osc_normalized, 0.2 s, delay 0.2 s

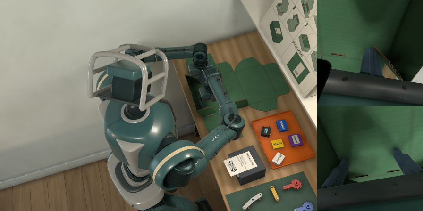R 424 139 15, 0 -1 -100, 95 -31 0, 94. L 452 282 25, -4 2 -100, -94 34 5, 0. Base. Camera -161 -821 1591, 19 57 -80, 85 -50 -16

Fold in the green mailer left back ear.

[0.000, 0.000, 0.000, 0.000, 0.000, 0.000, -0.72, 0.020, 0.143, 0.003, 0.025, -0.108, -0.001, 0.99, 0.000, 0.000, 0.000]
